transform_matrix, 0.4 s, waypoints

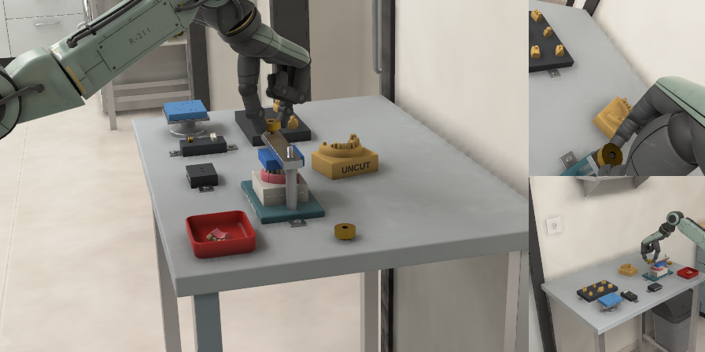R 761 83 114, -1 1 -100, 95 32 0, 11, tips 20 34 148, 21 75 150, 9 54 76, -13 51 68. Camera 296 -1141 495, 32 88 -34, 93 -36 -4
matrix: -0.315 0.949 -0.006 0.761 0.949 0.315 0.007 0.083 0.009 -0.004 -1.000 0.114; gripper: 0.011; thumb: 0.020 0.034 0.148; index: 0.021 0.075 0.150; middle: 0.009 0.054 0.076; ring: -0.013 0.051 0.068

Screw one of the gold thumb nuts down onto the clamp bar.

matrix: 0.277 0.961 -0.007 0.759 0.961 -0.277 0.004 0.081 0.002 -0.008 -1.000 0.113; gripper: 0.000; thumb: 0.021 0.045 0.146; index: 0.023 0.065 0.147; middle: 0.009 0.054 0.075
